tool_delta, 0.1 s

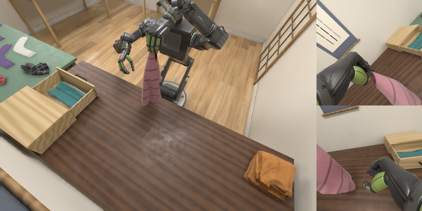R -156 664 728, 49 68 -54, -72 -4 -70, 26, tips 15 26 124, 21 67 125, 4 67 126, -12 68 122, -28 70 109. L -17 397 583, -21 96 -20, 70 29 65, 0, tips 14 -39 122, 21 -47 125, 4 -44 124, -13 -46 122, -27 -48 109. Base. Camera 886, 4 83 56, 100 -5 0

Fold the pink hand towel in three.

R495481518493507508500t500500500i500500500m500500500r500500500l500500500 L506497500500499496500t506468482i496522487m501509494r500499500l500499500
